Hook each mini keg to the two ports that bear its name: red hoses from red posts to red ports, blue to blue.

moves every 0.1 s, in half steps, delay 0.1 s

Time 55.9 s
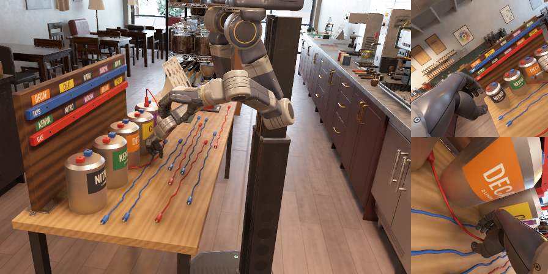C522 R451672620521593530419500558030t515525625i521569626m504569625r487570621l473572610e523595630 L479583499459588526582547469027t515474625i521433625m504432625r488432621l472430609e564587526

R502504502
hold
Rt500506500i500495500m500496500r500497500l500496500
Rt500507500m500495500r500496500
Rt500507500i500494500m500495500r500496500l500496500
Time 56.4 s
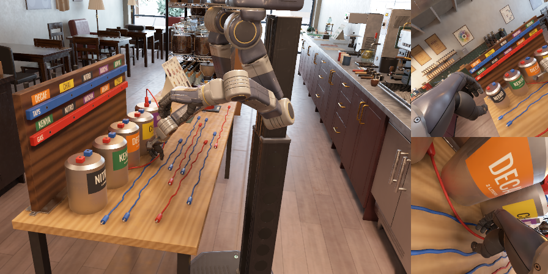C522 R451675621521593530419500558028t515526625i521568626m504568625r487569621l473571610e523595630 L479583499459588526582547469027t515474625i521433625m504432625r488432621l472430609e564587526

Rt500506500i500494500m500495500r500496500l500495500
Rt500505500i500494500m500495500r500496500l500495500
Rt500505500i500494500m500495500r500496500l500494500
Rt500505500i500494500m500495500r500496500l500494500
